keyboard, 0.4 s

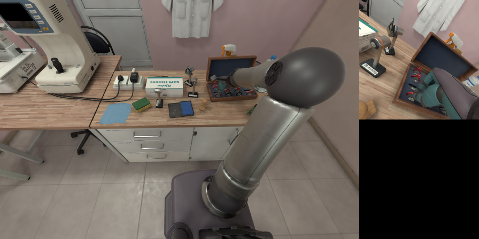R 242 543 598, -4 100 8, 7 -8 99, 0, tips 15 38 125, 17 51 125, 7 44 67, -10 41 59, -22 40 54. Base. Head -3 54. Camera 606, 0 81 58, 100 0 0

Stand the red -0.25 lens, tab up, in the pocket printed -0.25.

> thumb 0 -2 1 index 0 2 1
